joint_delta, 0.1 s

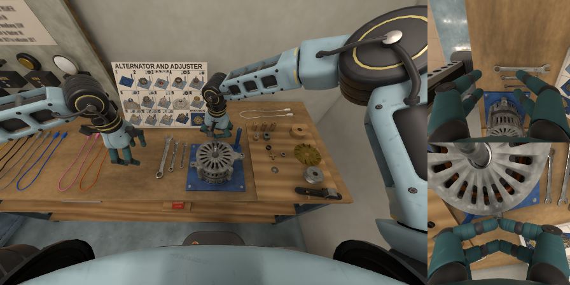R joints 115 3 -131 83 -61 57 169, 500 -11 109, 8 -2 -100, 26 97 1, 0, tips 19 -8 109, 19 8 108, -19 5 107, -19 -4 107. L joints 108 73 -108 128 -86 86 54, 379 260 164, 1 0 -100, 100 0 1, 55, tips 19 35 132, 19 -36 131, -19 -35 131, -19 35 131. Torso joints 739. Base. Head 0 54. Camera 126 1 577, 58 0 -81, 0 -100 0

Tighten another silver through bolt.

R498498499497501500502499t500502499i500498498m500498498r500502498 L500500500500500500499499t500501500i500500500m500500500r500500500 B500500500 E500500
